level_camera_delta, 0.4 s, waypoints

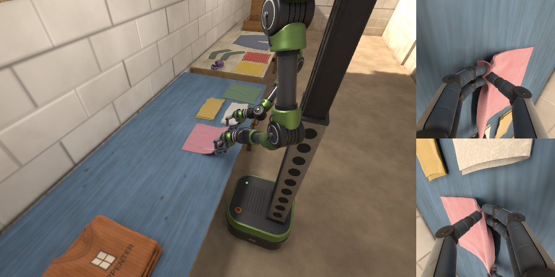R 123 875 1101, -50 84 20, 78 54 -32, 0, tips 0 -14 145, 12 2 146, -12 2 147. L 38 876 891, -50 84 20, -78 -54 32, 0, tips 0 9 145, 12 -7 147, -12 -6 146. Base. Camera 1725, -1 67 75, 100 2 0

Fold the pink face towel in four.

R523520491501500503500t500510496i500492496m500492496 L522519490501500503500t500491496i500508497m500508497
